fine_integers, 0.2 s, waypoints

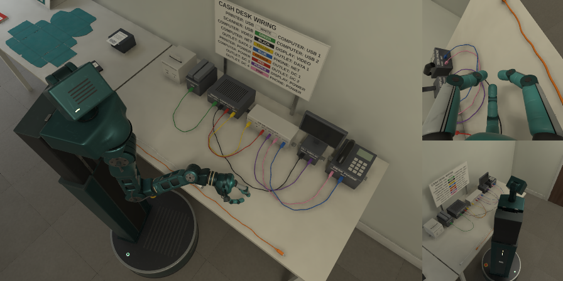R 501 98 89, 74 3 -67, -67 -2 -74, 24, tips 0 -20 152, 18 10 152, -17 10 152. Base. Camera 533 -392 1292, -17 50 -85, 96 28 -3
50102,9808,8900,-17518,16869,-7474,2358,0,-2005,15232,1752,1012,15238,-1730,999,15243,0,0,0

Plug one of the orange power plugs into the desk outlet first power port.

54063,6106,8944,-16528,18140,-8086,2340,0,-2013,15231,1770,1048,15190,-1645,977,15191,-1,0,-1
